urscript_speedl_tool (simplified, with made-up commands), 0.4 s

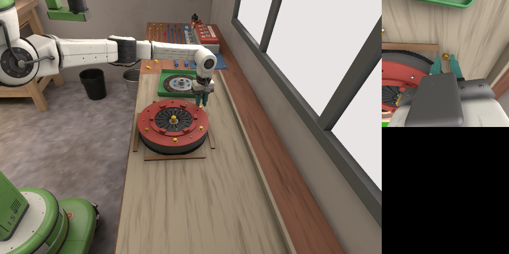R 85 621 845, 0 100 0, 95 0 32, 24. Base. Camera 696, 4 68 73, 100 -6 0

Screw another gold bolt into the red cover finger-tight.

speedl(in_tool([0.001, 0.001, 0.022, 0.00, 0.00, 0.00]), a=5)
rq_move(190)
set_base([0.000, 0.000, 0.000])
